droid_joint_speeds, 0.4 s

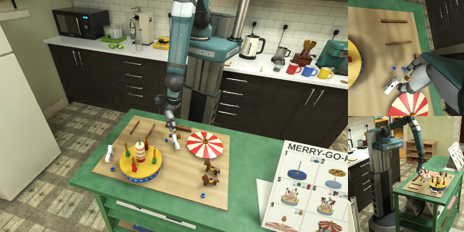R joints -18 56 109 17 141, 484 151 982, 29 49 -82, -46 -68 -57, 21, tips 15 22 124, 16 72 125, 6 44 74. Torso joints 913. Base. Camera 1016 508 1543, -67 -44 -60, -58 81 5

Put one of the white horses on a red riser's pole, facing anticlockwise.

[-0.05, 0.15, -0.15, 0.00, -0.02, 0.78, 0.000, 0.000, 0.000, 0.000, 0.000, 0.000, 0.000, 0.000, 0.000, 0.000, 0.000, 0.000, 0.000]
